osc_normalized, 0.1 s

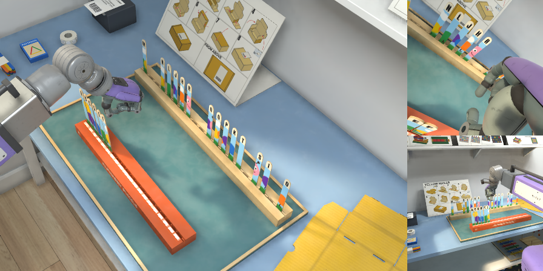R 637 232 181, -6 -5 -100, 99 15 -6, 4, tips 17 30 104, 18 65 105, 7 34 81, -9 31 76, -18 31 68. Base. Camera 464 -601 1101, 27 58 -77, 92 -38 4

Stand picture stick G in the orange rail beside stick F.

[0.129, -0.042, -0.002, 0.017, 0.016, 0.000, 0.91, 0.000, 0.000, 0.000, 0.000, 0.000, 0.000, 0.000, 0.000, 0.000, 0.003, 0.006, 0.008, 0.000, 0.000, 0.000, 0.000, 0.000, 0.000]
